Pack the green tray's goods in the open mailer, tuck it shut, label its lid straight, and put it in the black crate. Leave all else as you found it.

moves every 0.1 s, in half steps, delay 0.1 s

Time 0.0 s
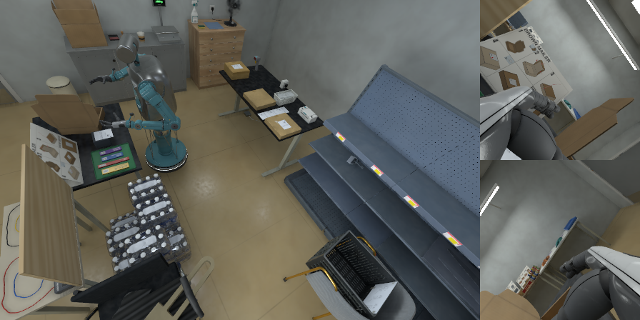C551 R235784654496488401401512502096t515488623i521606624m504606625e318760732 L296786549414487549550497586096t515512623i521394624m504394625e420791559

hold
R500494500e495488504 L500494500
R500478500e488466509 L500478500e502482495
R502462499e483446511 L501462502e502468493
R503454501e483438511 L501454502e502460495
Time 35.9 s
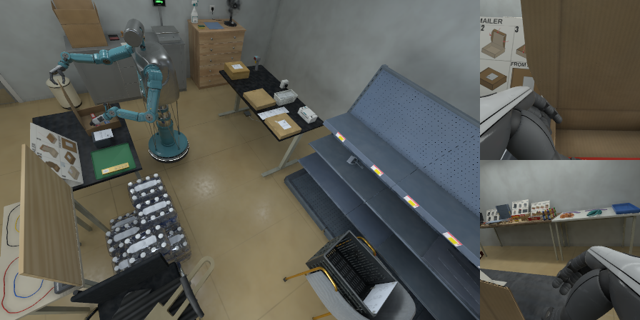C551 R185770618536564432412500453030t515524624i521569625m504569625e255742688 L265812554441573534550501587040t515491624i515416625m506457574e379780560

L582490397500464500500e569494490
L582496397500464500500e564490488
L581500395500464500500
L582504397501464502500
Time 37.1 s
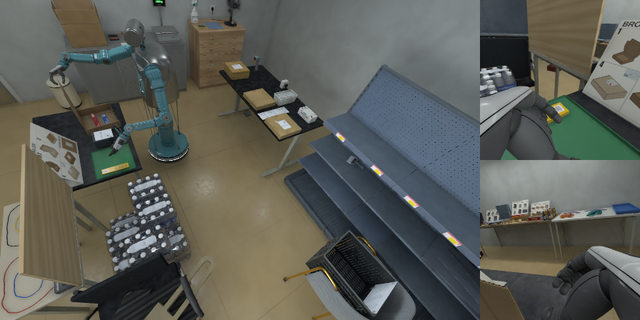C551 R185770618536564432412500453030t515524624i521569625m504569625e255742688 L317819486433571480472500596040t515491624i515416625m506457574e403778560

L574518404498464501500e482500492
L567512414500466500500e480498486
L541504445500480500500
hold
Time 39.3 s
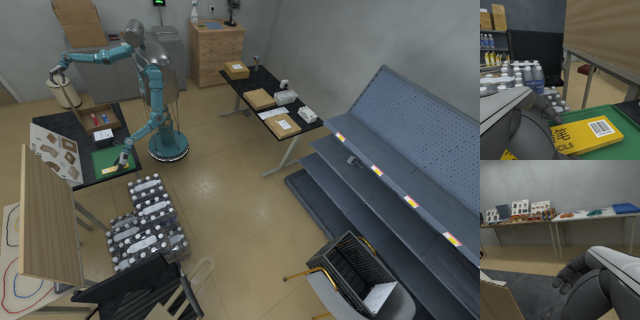C551 R185770618536564432412500453030t515524624i521569625m504569625e255742688 L325834466438571466451500587032t516486624i515421625m506457574e387779557

Lt500496499i501505499m500500498
Lt500493499i501508499m500500497
Lm500500497
Lt499491499i500509499m500500497
Lt500490499m500500497
Lm501500497
Lm501500497
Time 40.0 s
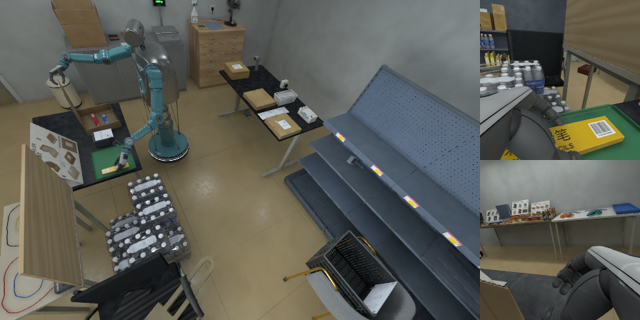C551 R185770618536564432412500453030t515524624i521569625m504569625e255742688 L325834466438571466451500587026t516482624i515426625m506457570e387779557

R502488499501500504500 L497486508500504500500
R505468496506500510500 L486458525500510500500i501509499m500500497
R508454493509502518500 L470436548500518500500e553496503
R509450490509502518500 L455434576500526500500i501510498m500500497e555494504
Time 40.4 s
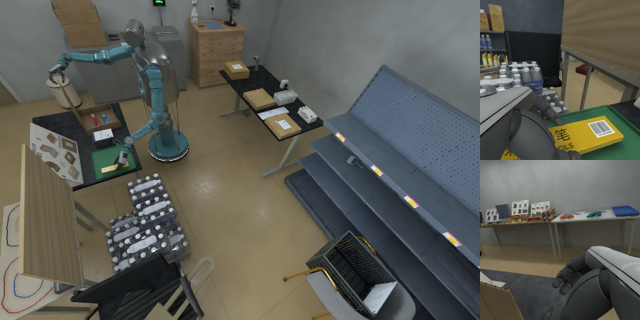C551 R185767618534567434412498453030t515524624i521569625m504569625e256743690 L323830468437571467454500589026t516481624i515425626m507457566e390779558

R509450490509502518500 L445442595500532500500e549492504
R509450490509500518500 L440452603500536500500
R510452492509500518500 L438458606500538500500m500499499
R509454490509502518500 L438464606500538500500
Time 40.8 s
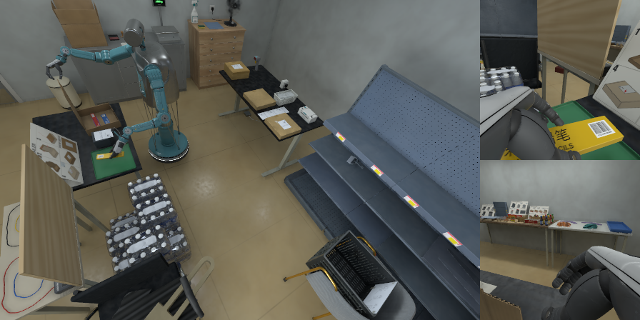C551 R187757616523575438412489454030t515524624i521569625m504569625e256744693 L313817487432571481474501597026t515482624i515426625m507457564e400778559

R512458487509502518500 L439470608500536500500e511496496
R515460483509500518500 L438474610500536500500
R517464478509500518500 L438478610502536499500
R518468476507502519500e497492499 L436480611502536499500
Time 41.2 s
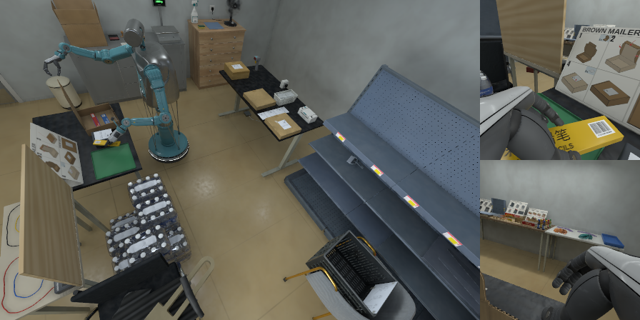C551 R189748614512582444414481453030t515524624i521569625m504569625e255743694 L300811510430571499500501600026t515482624i515426625m507456563e403778559

R521474472509502518500 L436484611500536500500
R523478472509500518500 L438488610499534498500e470506499
R527484466509500518500 L439492612499532498500e461510500
R528488463509502518500 L437494613499532498500
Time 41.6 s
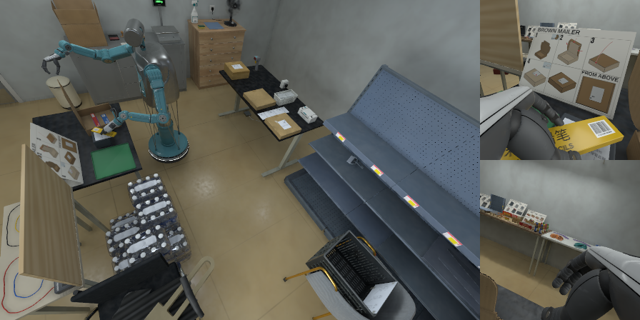C551 R193742607499587450417471452030t515524624i521569625m504569625e255742692 L285807538434573518528501596026t515482624i515426625m507456563e395780560

R530490460509502518500 L436498611501532497500
R530492460509500518500 L436502611501532497500
R531492458509500518500 L438508610499534498500e441506514
R531492460509502518500 L439514612500534500500e440504513
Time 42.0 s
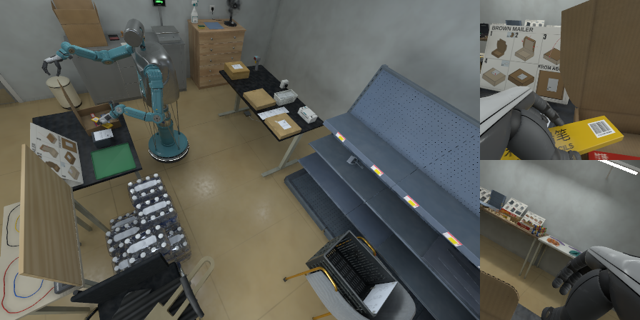C551 R199740600488589455420465451030t515524624i521569625m504569625e256743688 L273807559440574531547501588026t515482624i515426625m507456563e386782563

R533494459509502518500 L444528608502534499500
R531496460509502518500 L449544606501538497500
R531492458509500518500 L460562589500536500500
R531492458509500518500 L475578563500528500500
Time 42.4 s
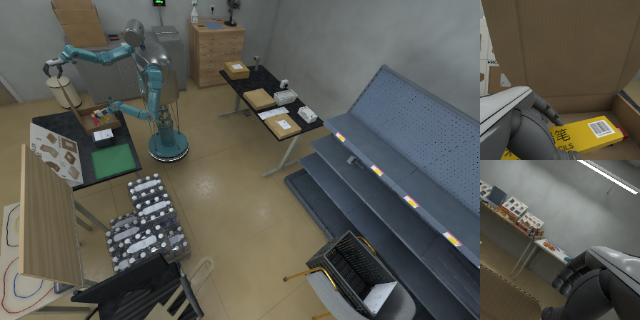C551 R205739591474589462426457449030t515524624i521569625m504569625e257743681 L260815586453574547571500571026t516482624i515426625m507456563e371783567

R531494460509502518500 L489578537500518500500
R533494459509502518500 L496564517500510500500
R526496468506500515500 L500542504
R513498484503500507500 L501520502
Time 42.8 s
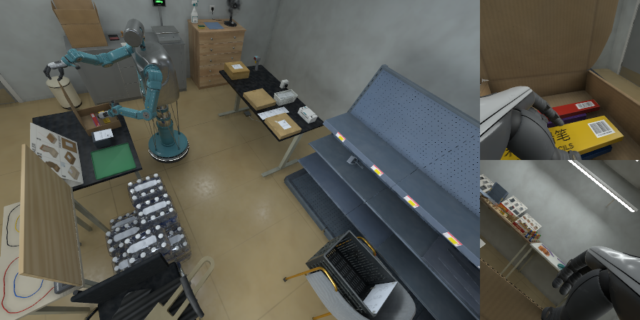C551 R211737583463587468430451447030t515524624i521569625m504569625e259742675 L257828593458575552578500562026t515482624i515426625m507456563e368783569

hold
hold
L501500497
hold
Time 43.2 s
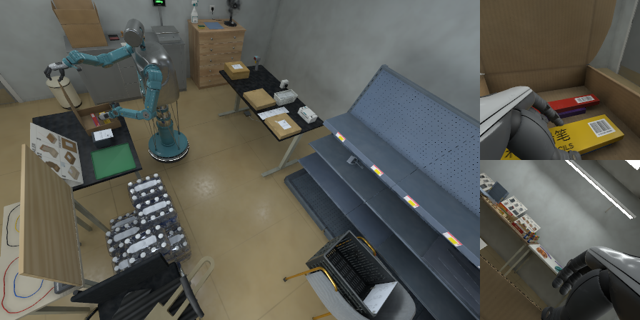C551 R213737581460586469432450447030t515524624i521569625m504569625e259742673 L258831594459575552578500562026t516482624i515426625m507456563e367783570

hold
L501498497
hold
hold
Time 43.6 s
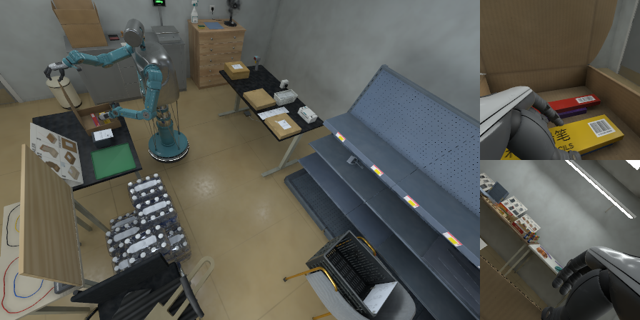C551 R212737581461586469432450447030t515524624i521569625m504569625e259742673 L258831593459575552578500562026t516482624i515426625m507456563e368783570

hold
R499524498503500497500t500505500i500496500m500496500 L500502500
R499548498504500494500 L500506500
R500558500i500496500m500496500e506520509 L500508500
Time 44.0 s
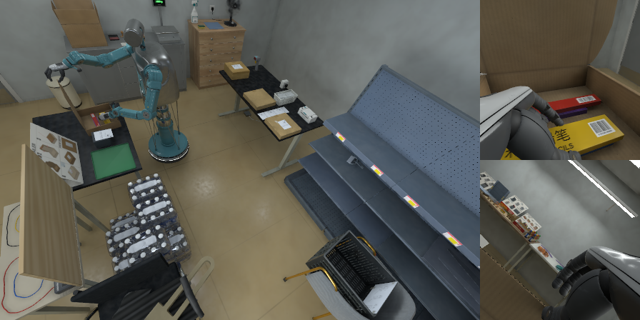C551 R213742581462588470431452446024t515527624i521566625m504566625e260744673 L258831593459575552578500562026t516482624i515426625m507456563e368783570

R501556502t500504500i500496500m500496500 L500506500
R501554502t500504500i500496500m500496500 L500508500
R503552501t500504500i500496500m500496500 L500510500
R503534501t500504500i500496500m500496500
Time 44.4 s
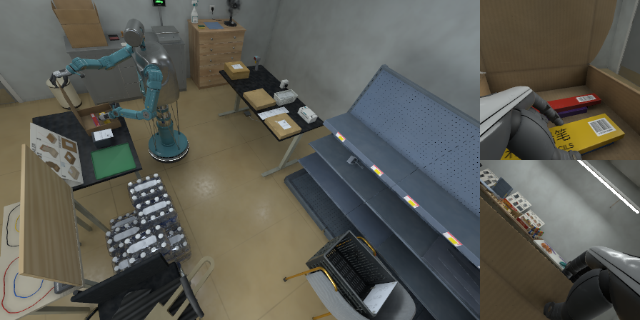C551 R213752582463588471431452446016t515531624i521562625m504562625e261748676 L258832593458574552578500562026t516482624i515426625m507456563e367783570

Rt500504500i500496500m500496500
R500504500499500503500t500499500i500501500m500496500
R501504502m500495500
R501504502499500503500m500495500
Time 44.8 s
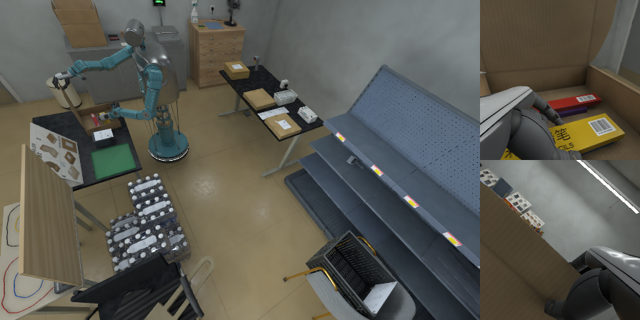C551 R213755582462587470431451446011t515533624i521560625m504557625e263750677 L258832593458574552578501562026t516482624i515426625m507456563e367783570

R501504502m500495500
R503504501496502506500t500502500m500501500 Lt498490498i501508499m500499500
R503504501491502510500t502516495i499490497m500497498
R501506502486500518500t504530487i499481492m500493495
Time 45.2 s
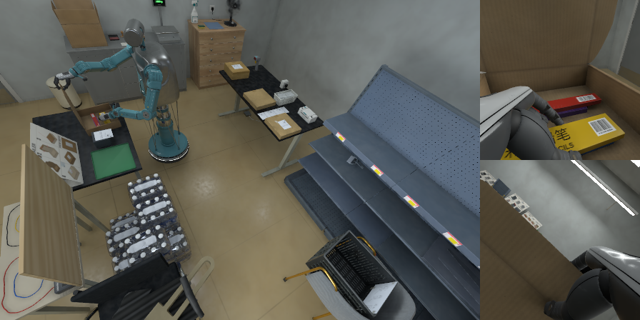C551 R214755582459585468432448448010t515532624i521562625m504554625e263752678 L258832593458574552578501562027t516482624i515426625m507455563e367783570

R501506502481500527500t505538480i499476488m501489493
R501504504478500530500t504533482i499484492m501489493
R501504504476500531500m501488494
R501504502474500532500e531542518
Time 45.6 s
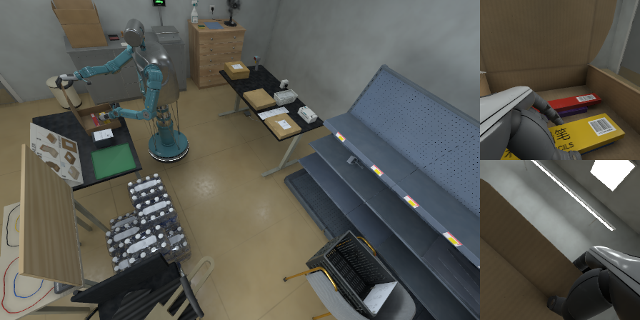C551 R214756582445572458443430456000t515539622i520552622m506552624e267759682 L258832593458574552578501562027t516482624i516426625m507455563e367783570

R503504501474500532500i499485493m498488493
R501504502476500531500i499486494
R501504502476500531500
R500504500476500533500e538530494
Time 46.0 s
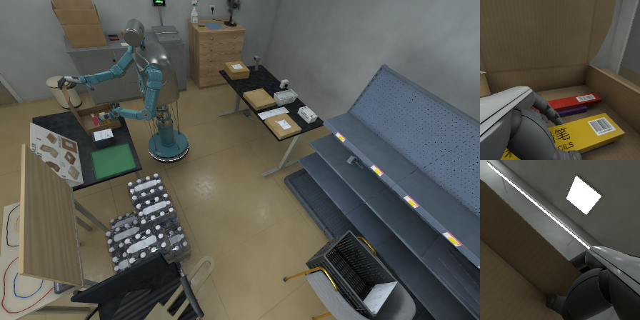C551 R214756583432550447460414470000t517539622i526552623m509552624e274768685 L257832593458574552578501562027t516482624i516426625m507455563e367783570

R502506499476500533500i493488493m496487492e520514496
R500504500476500533500
R500504500476500533500t504531483i495485492m496486491
R500502500475500534500
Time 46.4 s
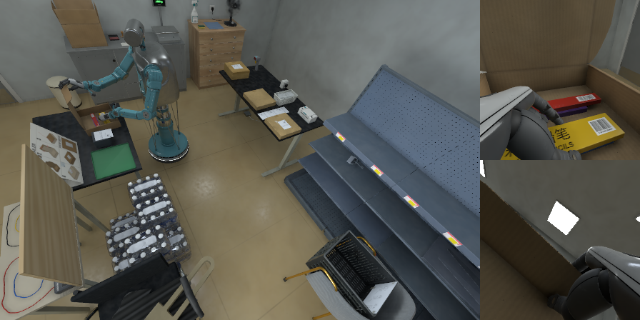C551 R214757582424526441480403485000t515541622i519553623m508553625e280772683 L257832593458574552578501562026t516481624i516425625m507455563e367783570

R501500502476500531500
R501496502483500522500t506529485i502483491m499484490
hold
R498492501
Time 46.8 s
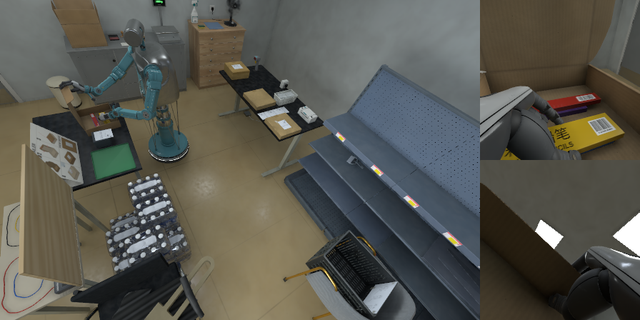C551 R214757582422505438496400497000t515542621i521554623m505553625e277769680 L257832593458574552578501562026t516481624i516425625m507455563e367783570

Rt505528485i498484492
R498496501500502500500t503521490i497488494m500488492 Lt499494499i501508499
R498494501507502491500t501508497i498496498m500496498 L503506503t499498500i500503500
R498494501515502479500t499500500i499501500m501501500 L503504503t500501500i500499500
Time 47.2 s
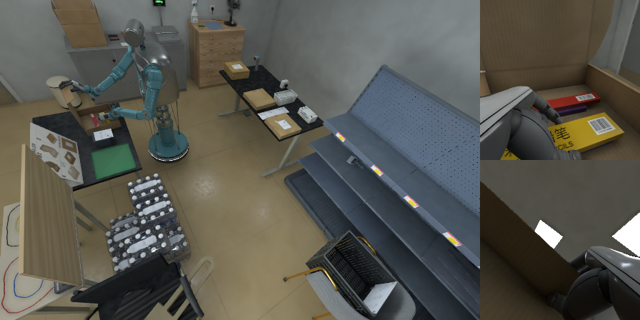C551 R214757582421507439495400496000t516541622i523553624m504553625e277769680 L257832593458574552578501562027t516481624i516425625m507455563e367783570

R499492503518502476500t500499500i501501500m501502500 L503500501t500501500i500499500
R501492502520500475500t500499499i501502500m501502500e515514511 L503498501t500502500i500499500
R503494501519500473500t500500499i500502500m500503500e502504510 L500496500t500503500i500498500
R499496503520500475500t500496499i500507500m500507500 L500490500t500504500i500496500
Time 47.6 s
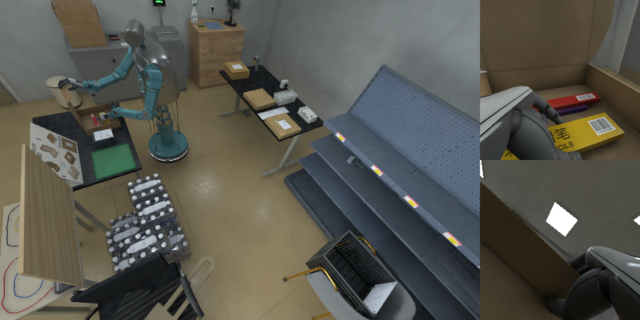C551 R214756583424530442476405482004t516537622i524556624m505555625e280772683 L258832593459575552578500562030t516483624i516423626m507455563e368783570

R489498515516498481500t499488501i501515501m500514500 L499468498m500500501e502494482
R479498530512498487500t499480502i499522501m500517500e483492528 L499444498m500501505
R472496543509500490500t500486502i498521500m499512500 L498426501t499501500m500500506
R466496550506500493500t500493501i497507500 L502420499t499501500m500500506
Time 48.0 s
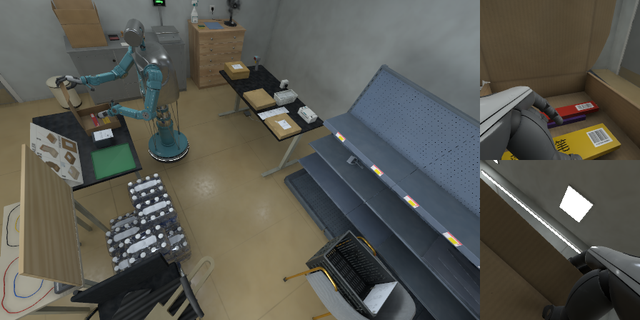C551 R211756587430546445464411472035t515523623i523575625m505571625e277771687 L258823593458575552578500562034t516487624i516419625m507456566e368782567

R461494554506500493500i498496500 L509422490m499500505
R455494556507500491500i499493501 L516428476m499501505
R452492559508500488500 L528434461503502501500
R451492560511500485500 L537442447e537474440
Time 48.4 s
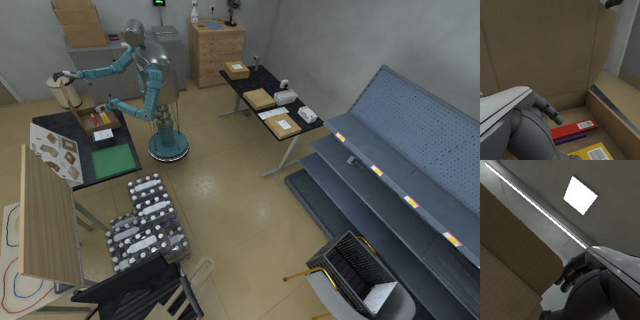C551 R202755599433553448458415468041t515519624i521575625m504574625e271767697 L260807590458574552578500562035t515487624i516419625m506456573e370780562

R458492551513500484500 L544456436509500505500e550468435
R463494542513500484500 L544468427512500508500
R468498538512500482500 L545476424515502511500
R471498535512500482500 L542476426513502512500
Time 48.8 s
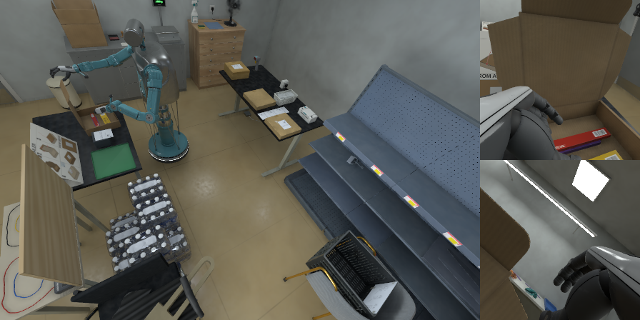C551 R194754609440564453449424460040t515519624i521574625m504574625e263757707 L269798576455569557579500562035t515487624i516419625m506456574e380774549

R482498524508500488500 L527484453509500507500
R493500509
hold
hold
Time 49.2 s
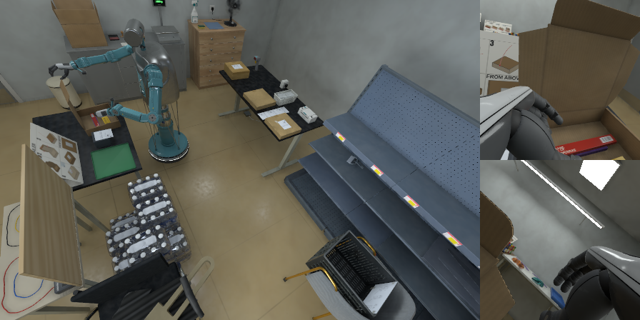C551 R191754614444571456444429457040t515519624i521574625m504574625e260750711 L274795568453564561579500562035t515487624i516419625m506456574e388767542

hold
hold
hold
R502500499 L501502502
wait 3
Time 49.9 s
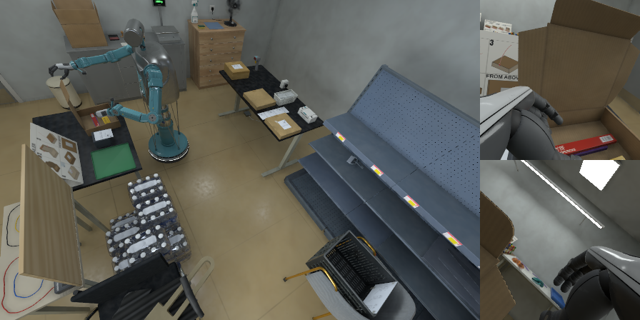C551 R191754613444571456444429457040t515519624i521574625m504574625e260750711 L274795568453564560579500562035t515487624i516419625m506456574e388768542

Lt500501500i500498500m500500501
Lt500506501i501492501m500499512
Lt500515501i503484501m499491532
Lt500520500i505483500m498462546
Lt500518498i504485497m499441536
Lm500456518
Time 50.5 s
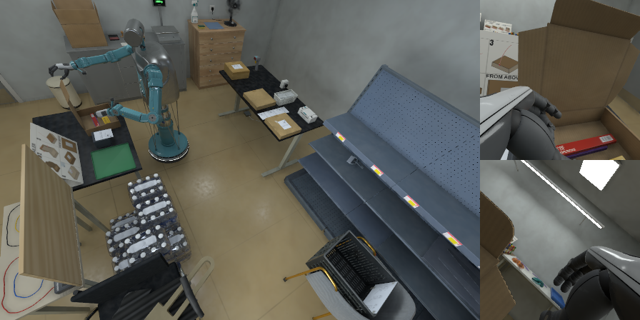C551 R191754613444571456444429457040t515519624i521574625m504574625e260750711 L274795568453564560579500562063t515502625i519403626m505445609e388768542

Lm500476502
Lm500489499
hold
R497502499499498492500 L496494489t500495501i501503500m500507500
